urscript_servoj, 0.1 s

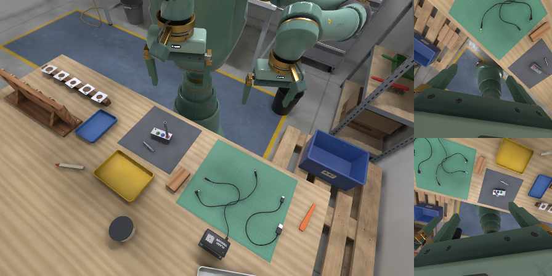R joints 120 -5 -107 49 -96 113 -171, 536 23 349, 0 0 -100, 8 -100 0, 110. L joints 96 48 -80 98 137 -126 100, 484 257 269, 0 0 -100, 8 -100 0, 110. Torso joints 382. Base. Camera 901 108 683, -54 -1 -84, -11 99 7
servoj([2.0864, -0.0934, -1.8752, 0.8511, -1.6738, 1.9673, -2.9795]) # right
rq_move(0) # right
servoj([1.6839, 0.8413, -1.3932, 1.7130, 2.3932, -2.2009, 1.7393]) # left
rq_move(0) # left
set_torso([0.382])
set_base([0.000, 0.000, 0.0000])

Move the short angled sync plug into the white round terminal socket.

servoj([2.0866, -0.0930, -1.8757, 0.8497, -1.6734, 1.9689, -2.9828]) # right
servoj([1.6854, 0.8391, -1.3943, 1.7111, 2.3956, -2.2015, 1.7401]) # left
set_base([0.001, 0.000, -0.0032])
